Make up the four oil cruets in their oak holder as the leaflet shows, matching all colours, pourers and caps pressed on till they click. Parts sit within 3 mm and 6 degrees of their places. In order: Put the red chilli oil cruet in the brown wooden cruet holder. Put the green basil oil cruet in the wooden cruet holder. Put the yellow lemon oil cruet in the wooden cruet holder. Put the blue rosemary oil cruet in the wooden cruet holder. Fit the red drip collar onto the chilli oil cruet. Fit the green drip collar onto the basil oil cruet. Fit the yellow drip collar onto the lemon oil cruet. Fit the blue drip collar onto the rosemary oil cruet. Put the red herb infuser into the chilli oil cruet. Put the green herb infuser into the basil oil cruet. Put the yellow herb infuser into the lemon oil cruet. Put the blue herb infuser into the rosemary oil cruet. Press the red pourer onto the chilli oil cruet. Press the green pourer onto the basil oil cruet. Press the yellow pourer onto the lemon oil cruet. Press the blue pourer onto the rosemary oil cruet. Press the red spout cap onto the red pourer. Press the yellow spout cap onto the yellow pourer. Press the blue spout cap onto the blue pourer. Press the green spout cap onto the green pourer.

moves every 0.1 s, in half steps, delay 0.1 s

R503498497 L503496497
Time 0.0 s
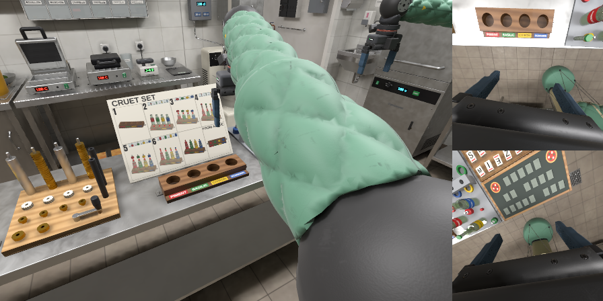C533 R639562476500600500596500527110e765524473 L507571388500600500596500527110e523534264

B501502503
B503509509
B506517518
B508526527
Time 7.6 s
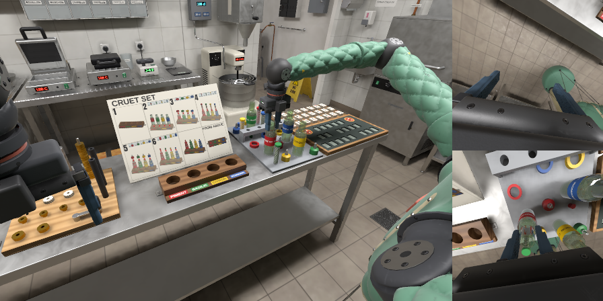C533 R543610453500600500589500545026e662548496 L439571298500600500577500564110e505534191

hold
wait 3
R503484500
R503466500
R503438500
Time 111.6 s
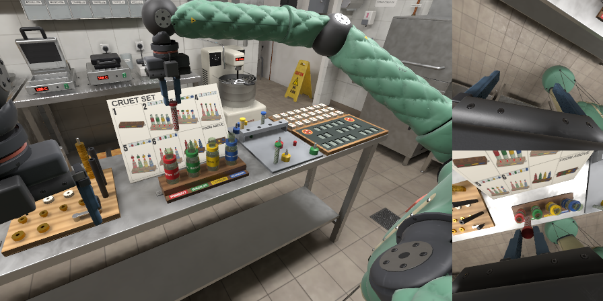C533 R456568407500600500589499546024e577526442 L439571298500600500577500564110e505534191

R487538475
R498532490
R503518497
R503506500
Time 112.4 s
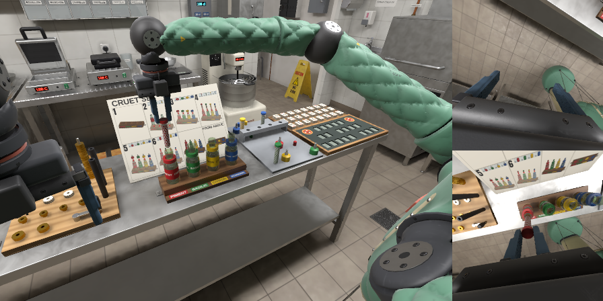C533 R453577402500600500589500546024e574529441 L439571298500600500577500564110e505534191

R506516500
R506522500
R503522500
R503514500
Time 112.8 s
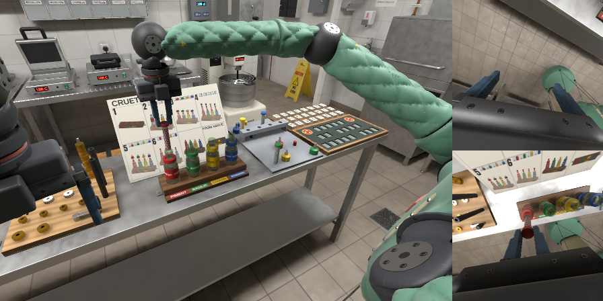C533 R453581402500600500589500546024e574531443 L439571298500600500577500564110e505534191

hold
hold
hold
R503514500
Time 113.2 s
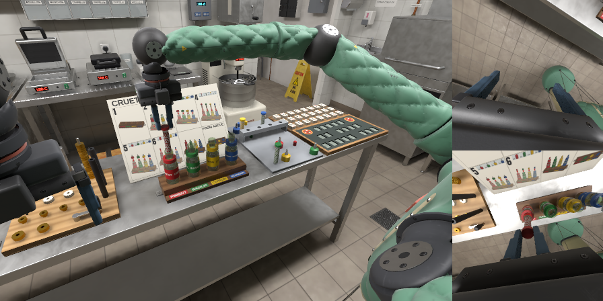C533 R453582402500600500589500546024e574532443 L439571298500600500577500564110e505534191

R503536500
R503556500e483530501
R503562500e483532501
R503558500e482534502
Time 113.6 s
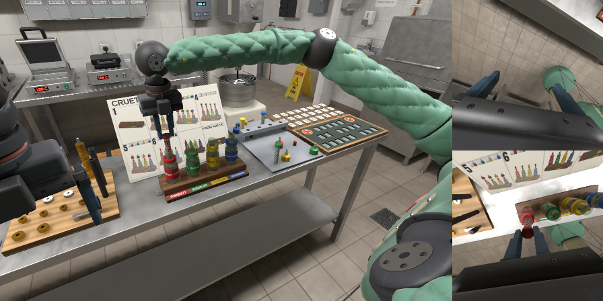C533 R453593402500600500589500546024e573536445 L439571298500600500577500564110e505534191

R506548500e483530501
R506532500e484526499
R503514500500500500515e486522495
R503502500e485516492
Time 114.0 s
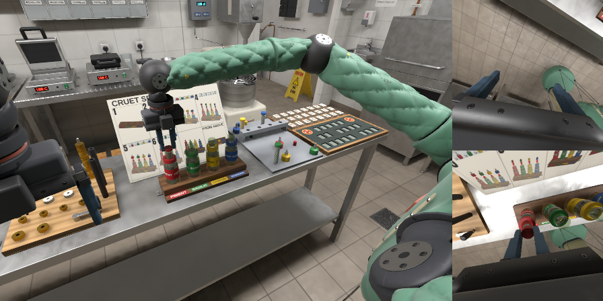C533 R453601402500600500589500546027e572539446 L439571298500600500577500564110e505534191

R503498500e487512491
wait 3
R506484500
R513472503
R538460512
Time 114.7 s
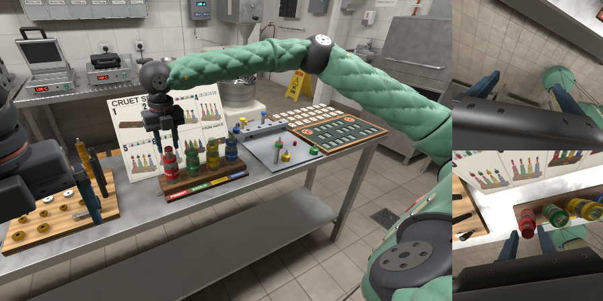C533 R453599402500600500589500546039e573538447 L439571298500600500577500564110e505534191

R565458520
R588466527
R601476534e570478554
R605486535e575480554
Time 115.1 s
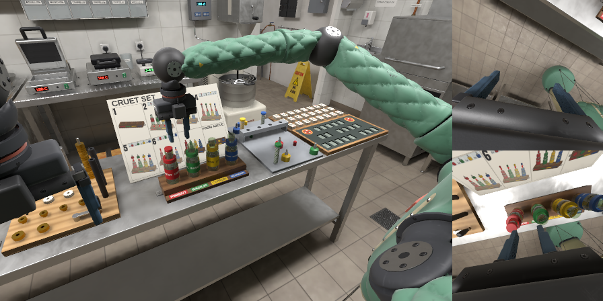C533 R467593407500600501589500546039e587532457 L439571298500600500577500564110e505534191

R607490533e575488554
R607496533e578494554
R605500535e578498551
R605504535e579502549
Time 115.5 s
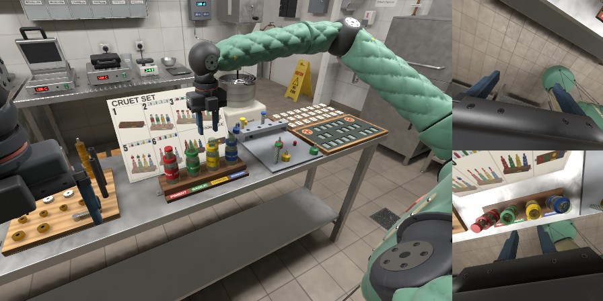C533 R489591414499600501589500546039e607528469 L439571298500600500577500564110e505534191

R607506536e581504548
R608510535e583506545
R604512534e582510541
R607516533e585514540
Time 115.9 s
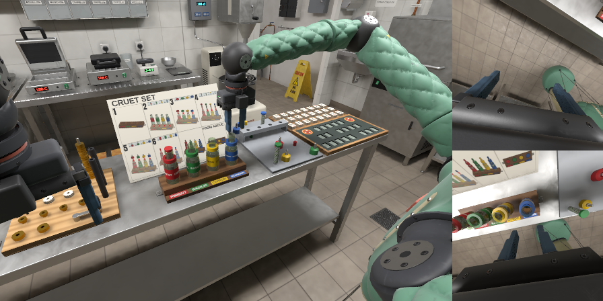C533 R511594422500600501589500546039e627528479 L439571298500600500577500564110e505534191

R602518532e584518538
R602524532e584522535
R598530534e583524531
R591534530e575526527
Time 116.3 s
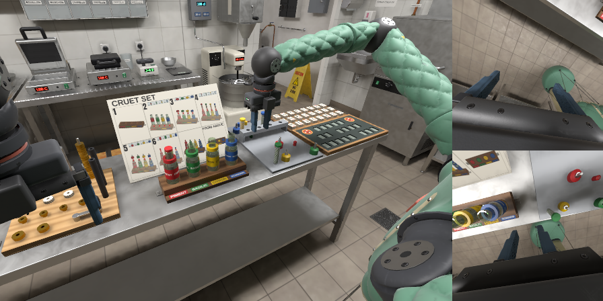C533 R532598429500600500589500546039e647532487 L439571298500600500577500564110e505534191

R575538524e559528523
R553542515e537528519
R529540510e512524513
R514532502e498518509
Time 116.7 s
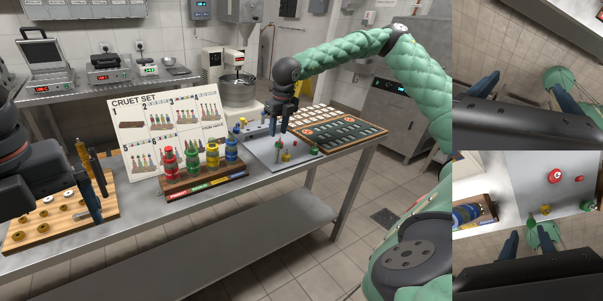C533 R546607433500600500589500546039e658537491 L439571298500600500577500564110e504534191

R504520501e493512505
R503506500
hold
hold
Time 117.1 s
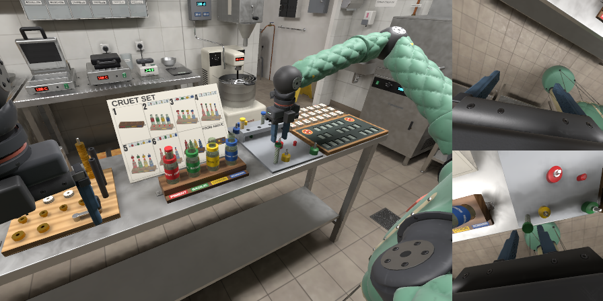C533 R547611434500600500589500546039e658538491 L439571298500600500577500564110e505534191

R503498500
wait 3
R503498500
hold
hold
